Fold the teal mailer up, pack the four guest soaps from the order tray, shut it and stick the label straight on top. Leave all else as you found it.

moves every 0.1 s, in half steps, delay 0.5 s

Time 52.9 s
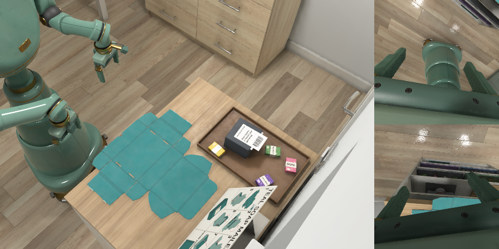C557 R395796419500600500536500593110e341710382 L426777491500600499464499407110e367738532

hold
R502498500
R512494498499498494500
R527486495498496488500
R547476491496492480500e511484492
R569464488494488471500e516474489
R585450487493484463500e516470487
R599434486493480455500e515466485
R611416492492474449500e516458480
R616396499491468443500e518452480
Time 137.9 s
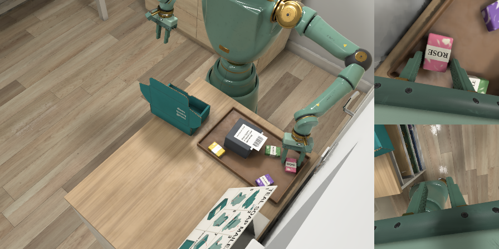C557 R480775540487598484422500562036e440715604 L616815406493593463402500519054e667732472

hold
L500482500
L498464502
L482442512500502500500
L460430524500504500500
L440422535500506500500
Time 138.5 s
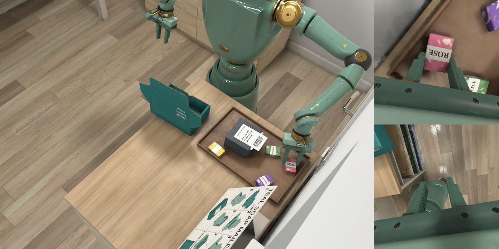C557 R480775540487598484422500562036e440715604 L616815406493593463402500519041e667732472

L425422542500508500500
L419426543500510500500
L417426545500510500500
L417430545502510500500
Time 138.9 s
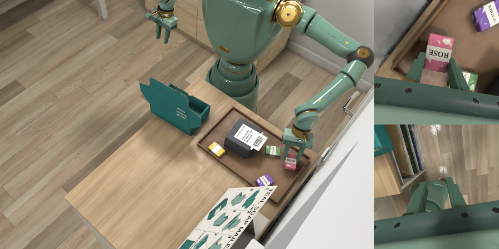C557 R480775540487598484422500562036e440715604 L614806408492593463402500520041e668729473

L416438547502508500500
L408464551500508500500
L402490552500508500500e430544457
L397508555500510500500
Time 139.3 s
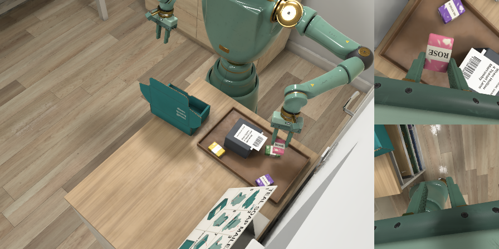C557 R480775540487598484422500562036e440715604 L598790416490593463403500526041e667728471

L395512556500510502500
L395516558500510502500
L397516557500510502500
L398516559500510500500
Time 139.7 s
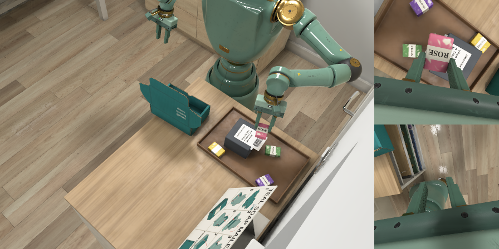C557 R480775540487598484422500562036e440715604 L580780427488593465405500532041e658736465

L397514557500508500500
L395514558500510502500
L397514557500510502500e395526505
L398516559500510502500e394526513
